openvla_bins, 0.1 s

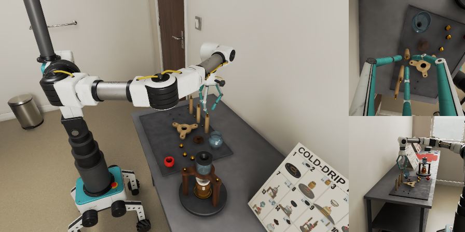R 170 -38 1048, 5 82 57, -99 9 -5, 35, tips 0 -24 200, 21 12 199, -20 12 199. Base. Camera 1497, -5 -82 -57

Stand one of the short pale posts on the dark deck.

128 135 132 128 128 128 50 128 128 128 128 128 128 128 128 128 128 128 128
